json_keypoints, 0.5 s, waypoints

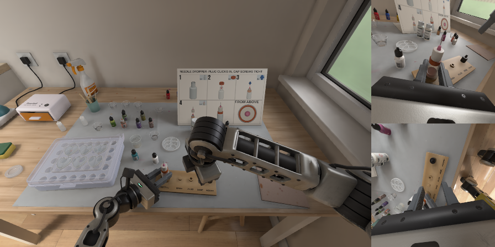R 376 45 131, 21 7 -97, -80 -56 -22, 44. L 393 162 44, 85 -46 -26, -48 -88 0, 25. Base. Head 14 43. Camera 121 20 560, 71 18 -68, 24 -97 0
{"right": {"points": [350.2, 36.0, 247.6, 401.5, 62.8, 137.7, 350.2, 26.6, 123.8]}, "left": {"points": [291.3, 216.9, 75.1, 382.3, 141.6, 44.1, 404.0, 181.5, 44.0]}, "base": [0.0, 0.0, 0.000], "head": [0.243, 0.749]}

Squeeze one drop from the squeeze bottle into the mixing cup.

{"right": {"points": [327.0, 0.9, 237.4, 391.3, 47.2, 141.7, 356.4, -0.6, 116.7]}, "left": {"points": [308.9, 232.3, 141.7, 400.9, 158.4, 110.7, 421.4, 196.8, 110.6]}, "base": [0.4, 0.0, 0.000]}
